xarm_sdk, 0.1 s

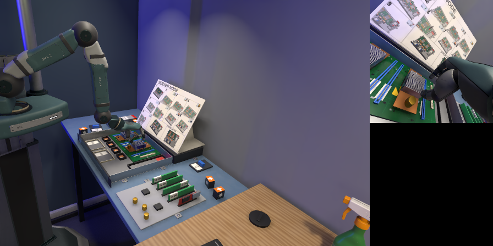R 331 436 921, 17 26 -95, 52 79 31, 24, tips 15 20 124, 15 74 125, 6 43 74. Base. Camera 1090 -450 1548, -45 80 -40, 85 52 9
arm.set_servo_cartesian([331.0, 435.7, 920.7, 161.7, 0.1, 146.5])
arm.set_gripper_position(214)
arm.move_thumb(15.5, 19.6, 124.2)
arm.move_index(15.4, 74.3, 125.0)
arm.move_middle(6.4, 43.2, 74.5)
base.move(0.0, 0.0, 0.0)

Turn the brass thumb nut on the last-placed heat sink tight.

arm.set_servo_cartesian([332.8, 428.8, 918.6, 161.7, 0.1, 146.0])
arm.set_gripper_position(213)
arm.move_thumb(15.4, 20.2, 124.2)
arm.move_middle(6.4, 43.2, 73.8)
